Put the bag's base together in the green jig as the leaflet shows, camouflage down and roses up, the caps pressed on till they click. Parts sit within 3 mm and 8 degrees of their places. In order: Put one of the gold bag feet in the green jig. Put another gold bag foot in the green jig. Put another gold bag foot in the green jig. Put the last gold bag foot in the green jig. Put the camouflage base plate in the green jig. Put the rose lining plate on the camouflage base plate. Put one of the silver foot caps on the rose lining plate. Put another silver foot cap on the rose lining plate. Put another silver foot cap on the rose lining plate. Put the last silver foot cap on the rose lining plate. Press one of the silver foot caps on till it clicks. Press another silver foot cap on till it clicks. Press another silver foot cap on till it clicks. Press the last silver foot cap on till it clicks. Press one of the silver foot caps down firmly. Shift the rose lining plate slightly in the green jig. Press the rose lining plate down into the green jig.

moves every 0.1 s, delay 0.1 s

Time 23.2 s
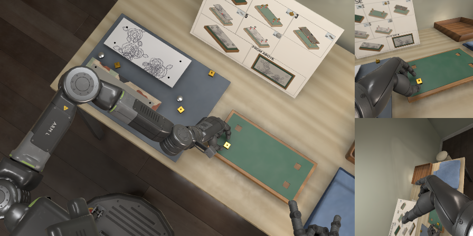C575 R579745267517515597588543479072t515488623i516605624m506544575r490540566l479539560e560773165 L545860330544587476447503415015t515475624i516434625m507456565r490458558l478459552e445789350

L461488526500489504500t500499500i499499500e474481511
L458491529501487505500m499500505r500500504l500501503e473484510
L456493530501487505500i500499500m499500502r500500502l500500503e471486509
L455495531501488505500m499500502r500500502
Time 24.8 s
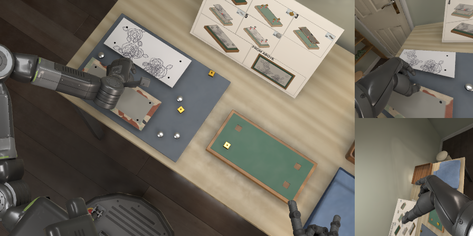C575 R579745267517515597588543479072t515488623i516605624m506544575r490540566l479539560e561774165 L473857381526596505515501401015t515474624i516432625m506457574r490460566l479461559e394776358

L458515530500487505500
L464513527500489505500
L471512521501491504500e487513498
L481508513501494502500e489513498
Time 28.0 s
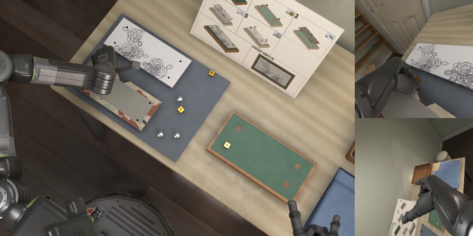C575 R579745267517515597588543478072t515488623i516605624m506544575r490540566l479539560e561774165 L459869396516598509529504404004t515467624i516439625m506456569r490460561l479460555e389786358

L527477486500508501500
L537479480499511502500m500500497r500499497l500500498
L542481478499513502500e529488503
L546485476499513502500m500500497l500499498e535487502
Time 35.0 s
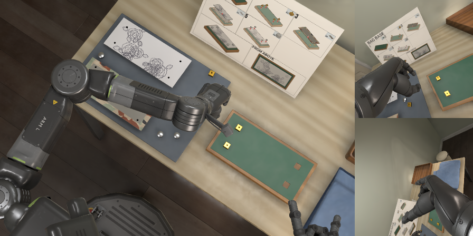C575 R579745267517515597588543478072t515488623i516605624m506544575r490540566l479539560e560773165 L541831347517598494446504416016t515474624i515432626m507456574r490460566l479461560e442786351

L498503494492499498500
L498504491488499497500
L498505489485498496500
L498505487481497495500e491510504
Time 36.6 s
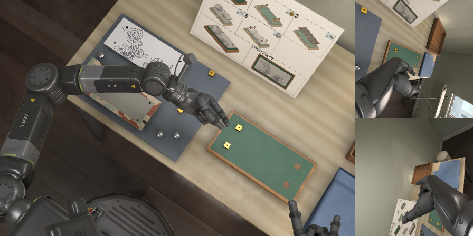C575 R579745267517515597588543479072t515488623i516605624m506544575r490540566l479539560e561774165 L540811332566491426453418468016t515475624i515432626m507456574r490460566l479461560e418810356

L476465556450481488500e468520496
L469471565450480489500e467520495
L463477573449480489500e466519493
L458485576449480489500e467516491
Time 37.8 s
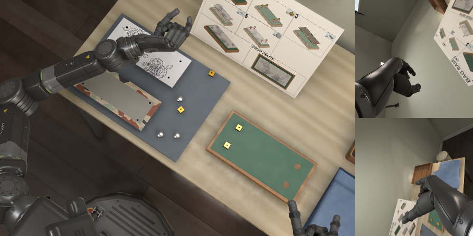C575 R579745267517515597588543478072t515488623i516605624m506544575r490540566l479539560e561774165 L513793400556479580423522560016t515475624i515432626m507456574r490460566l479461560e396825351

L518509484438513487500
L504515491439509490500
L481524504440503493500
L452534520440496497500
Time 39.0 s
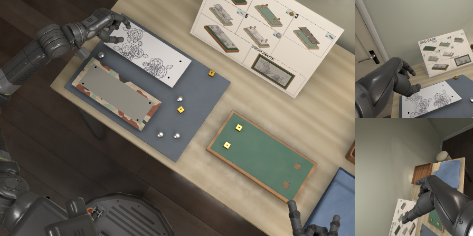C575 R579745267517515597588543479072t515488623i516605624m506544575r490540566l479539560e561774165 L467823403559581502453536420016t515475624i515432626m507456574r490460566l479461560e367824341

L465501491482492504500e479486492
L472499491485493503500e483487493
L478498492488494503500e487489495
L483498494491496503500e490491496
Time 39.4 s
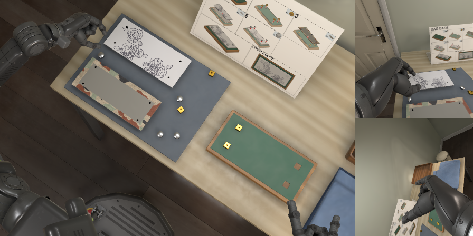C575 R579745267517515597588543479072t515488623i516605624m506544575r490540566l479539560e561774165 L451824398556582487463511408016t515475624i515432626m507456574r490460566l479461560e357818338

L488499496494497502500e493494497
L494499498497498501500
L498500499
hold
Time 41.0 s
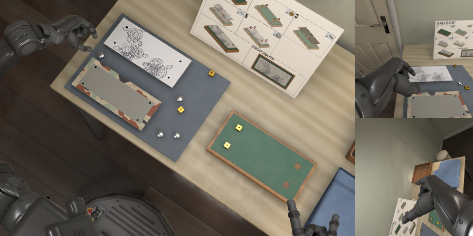C575 R578746268516514598587544480072t515488623i516605624m506544575r490540566l479539560e561774165 L446824396555582482468501405016t515475624i515432626m507456574r490460566l479461560e354815336

R492506515508492512500e504508503
R489507519510490515500e504508504
R484507521512488519500e506512505
R480507524514486524500e509517508
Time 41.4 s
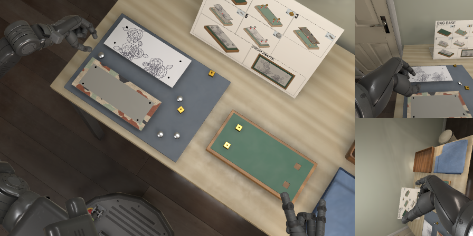C575 R573748274502503600579561497072t515488623i516605624m506544575r490540566l479539560e562777166 L446824396555582482468501405016t515475624i515432626m507456574r490460566l479461560e354816336

R477505525516485528500e510518510
R475502526518484533500e510521512
R472497525519482538500e511523515
R471494524519481544500e513525518
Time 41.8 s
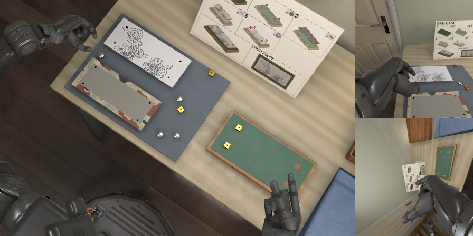C575 R563749285485475596543585529072t515488623i516606624m506544575r490540566l479539560e566784170 L446824396555582482468501405016t515475624i515432626m507456574r490460566l479461560e354815336

R473488521518480548500e512525520
R476484519518479552500e511525523
R481481517516479556500e511526525
R488480515514478560500e510527528
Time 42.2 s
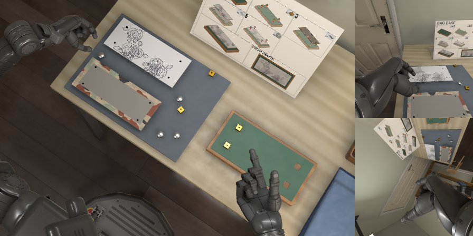C575 R552742293491441580468578554072t515488623i516606624m506544575r490540566l479539560e571794178 L446824396555582482468501405016t515475624i515432626m507456574r490460566l479461560e354815336

R496481516511478562500e509525530
R505485518509477564500e508526531
R510491521506477567500e507525534
R515500526503477568500e505524537
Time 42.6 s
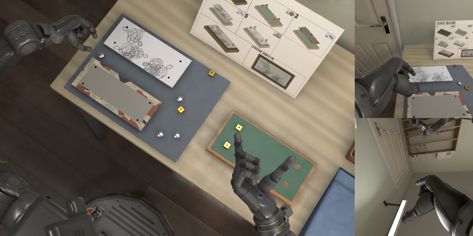C575 R553735300527437573409508540072t515488623i516606624m506544575r490540566l479539560e574803189 L446824396554582482468501405016t515475624i515432626m507456574r490460566l479461560e354815336

R516508531501477568500
R516520537497478567500
R511531542494480565500e500517539
R504541545491482563500e498514539
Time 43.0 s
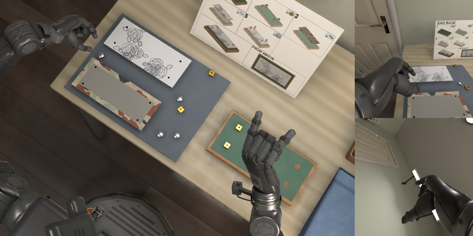C575 R560742314545478587436424514072t515488623i516606624m506544575r490540566l479539560e576812205 L446824396554582482468501405016t515475624i515432626m507456574r490460566l479461560e354815336

R495549545488485560500e497511538
R486556544485487557500e495509538
R477561540483490553500e494507536
R470563534481493548500e493505535
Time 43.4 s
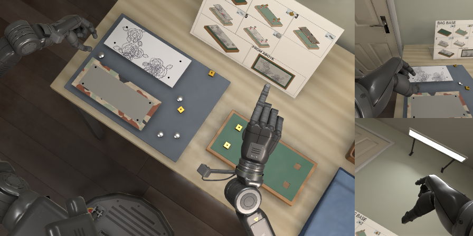C575 R556766334523527594513404525072t515488623i516606624m506544575r490540566l479539560e574817221 L446824396554582482468500405016t515475624i515432626m507456574r490460566l479461560e354815336

R464562526479495542500e493503533
R461561519477497537500e493501532
R460557511477499531500e492499529
R461553504477501526500e492499527
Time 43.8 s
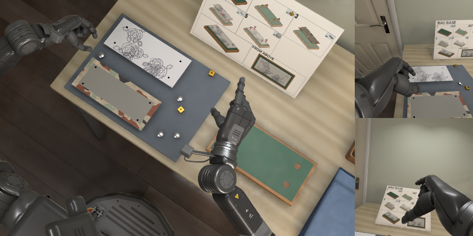C575 R539794344491559580560439552072t515488623i516606624m506544575r490540566l479539560e571820235 L446824396555582482468500405016t515475624i515432626m507456574r490460566l479461560e354816336

R463546498479502521500e492498524
R467541494480502517500e492498522
R471534492482502513500e492497519
R476529490484503510500e493498516
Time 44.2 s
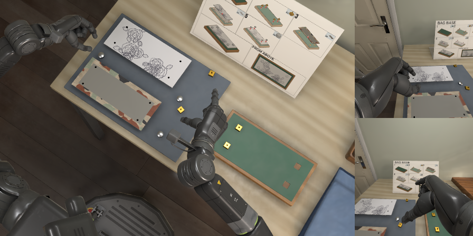C575 R523814343473575560574477562072t515488623i516606624m506544575r490540566l479539560e568819245 L446824396555582482468500405016t515475624i515432626m507456574r490460566l479461560e354816336

R482522490487503507500e494498513
R486517491490502505500e496498511
R491510493493501503500
R495505496496500501500
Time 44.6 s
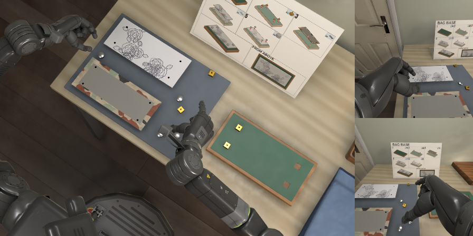C575 R516824339467581548578495562072t515488623i516606624m506544575r490540566l479539560e565819251 L446824396555582482468500405016t515475624i515432626m507456574r490460566l479461560e354816336

hold
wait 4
R501498497
hold
hold
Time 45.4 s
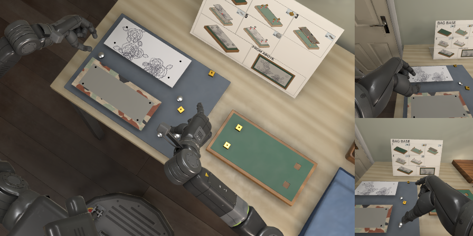C575 R515825338467582546578497562072t515488623i516606624m506544575r490540566l479539560e565819252 L446824396555582482468500405016t515475624i515432626m507456574r490460566l479461560e354816336

hold
R500503500t500503501i500497501
R501507502t500509501i500492501
R501510503t500511501i500489501
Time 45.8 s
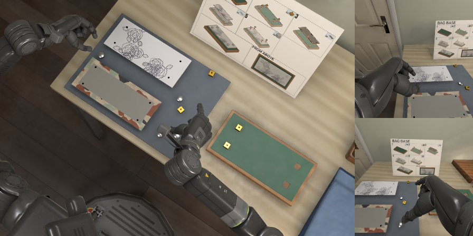C575 R515826339467582546578497562070t515489623i516604624m506544575r490540566l479539560e565819252 L446824396555582482468500405016t515475624i515432626m507456574r490460566l479461560e354816336

R501513504t500512500i500488500
R501516505t500511500i500487500
R501519506t500512500i500487500
R501520506t500514500i500486500
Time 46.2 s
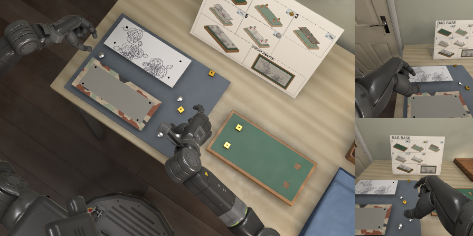C575 R515832341467582546578497562047t515504624i516587625m506544575r490540566l479539560e564822251 L446824396555582482468500405016t515475624i515432626m507456574r490460566l479461560e354816336

R501520506500500501500t500513500i500487500e497507498
R502519506t500511500i500488500e497506498
R502520506t500509500i500494500e496508498
R501521506t500508500i500496500e495509499
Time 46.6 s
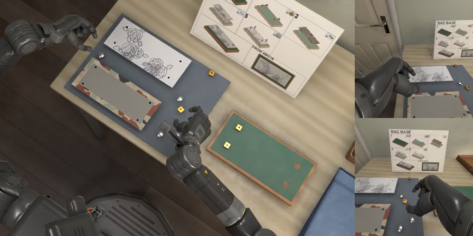C575 R516841344466582546578498562024t515519624i516572625m506544574r490540566l479539560e563826250 L446824396555582482468500405016t515475624i515432626m507456574r490460566l479461560e354816336

R501520507t500500499i500498500
R501520507t501510498i501486497m500500498r500500498l500500498
R501520506t500502500i499498500m501500500r500500501l500500499
R501520506t501510498i501492498m500500499r500500499
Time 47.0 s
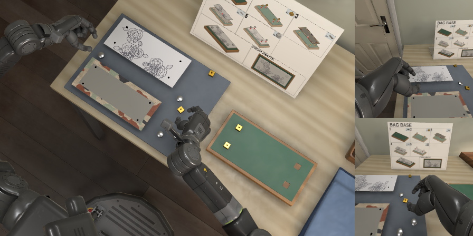C575 R516850348466582546578498562012t516526623i516564624m506544573r490540565l479539559e561830249 L446824396555582482468500405016t515475624i515432626m507456574r490460566l479461560e354816336

R502520506t499497501i499505501m500500501r500500501l500500501
R502519506t499498501
R501518505
R501515505i499502501e496503502
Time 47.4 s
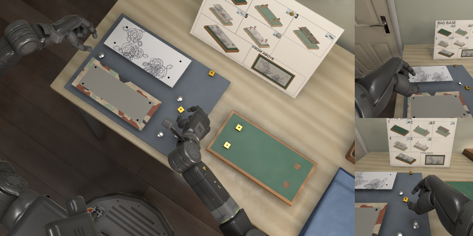C575 R517859351466582546578498562013t515526624i516566625m506544574r490540566l478539559e558834248 L446824396555582482468500405016t515475624i515432626m507456574r490460566l479461560e354816336

R501512504
R501508503
R500506501
R500503500
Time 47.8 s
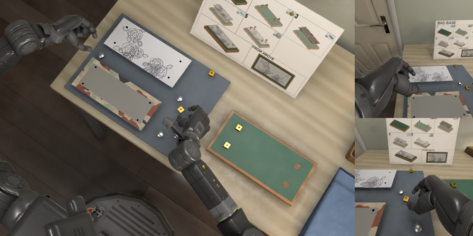C575 R517864353466582546578497562015t515526625i515568626m506544574r490540566l478539559e557835249 L446824396555582482468500405016t515475624i515432626m507456574r490460566l479461560e354815336

hold
hold
hold
R498503503
R495508508500499500500
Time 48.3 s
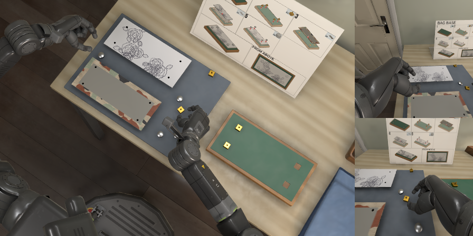C575 R517865353466582546578497562015t515526625i515568626m506544574r490540566l478539559e556836249 L446824396555582482468500405016t515475624i515432626m507456574r490460566l479461560e354816336

R493511509
R494509507500499500500t500504500i500496500
R497508504500499500500t500506500i500494500
R498506502t500506500
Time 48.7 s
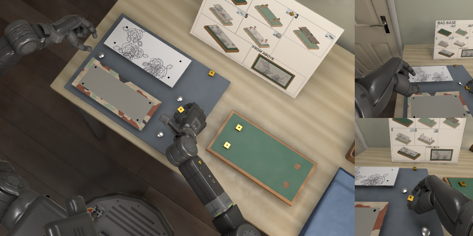C575 R514870357466582545577498563012t515528625i515566626m506543574r490540566l478539559e553837251 L446824396555582482468500405016t515475624i515432626m507456574r490460566l479461560e354816336

R499504500t500505500i501494500
Rt500505500i501494500
Rt500503499i501496499
Rt500508497i501491497m500500498r500501498l501500499
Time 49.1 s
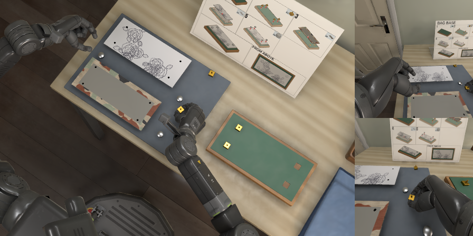C575 R514871357465582545577498564006t515532625i516562626m506543574r490540566l478539559e553838252 L446824396555582482468500405016t515475624i515432626m507456574r490460566l479461560e354815336

Rt501513495i502486494m500500497r500500497l501500497
Ri502487496
Rt501515495i502487495m500500497r500500497l501500497
Rt501514496m500500497r500500497l501500497
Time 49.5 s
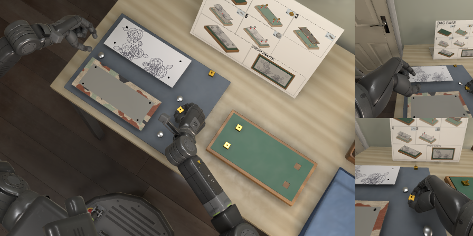C575 R514871357465582545577498564005t515532624i516560625m506544572r490540563l479539557e552838252 L446824396555582482468500405016t515475624i515432626m507456574r490460566l479461560e354816336

R501498499m500500497
R503489498t501512496i502489496m500500497r500500497l500500498
R506479496t501511497i502490497m500500497l500500498e509489500
R518474490500499499500t501507498i501495498m500500497r500501497
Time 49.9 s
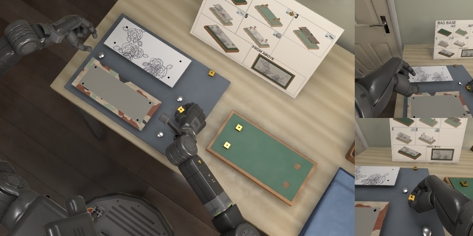C575 R515869357465582545577498564005t515532624i516560625m507544568r490540560l479539554e553838252 L446824396555582482468500405016t515475624i515432626m507456574r490460566l479461560e354816336

R530475483499497499500t500506499m500500497l500501499
R541478478498496500500m500501498
R546480476498495500500i501493498r499502500l500501500e529476468
R548484474498495499500t501506498i501494499l500501500e527475465
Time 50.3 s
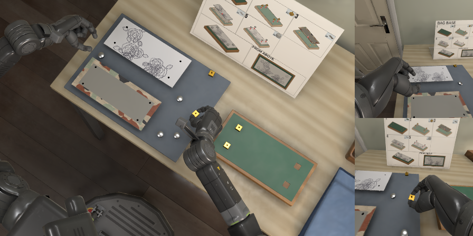C575 R528859350464583542575498567006t515532624i516561625m507544565r490541558l479540552e562831245 L446824396555582482468500405016t515475624i515432626m507456574r490460566l479461560e354815336

R549488473498496499500e523476463
R549493473498496500500i500494499
R549496474498496500500
R550498473498496499500
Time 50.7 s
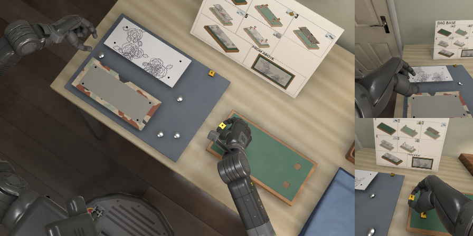C575 R549855339462585537570500571006t515532624i516561626m507545564r490542558l478541553e572821229 L446824396555582482468500405016t515475624i515432626m507456574r490460566l479461560e354815336

R550499473498496499500
R550499473498496500500
R550499473498496500500
R549500473498496499500
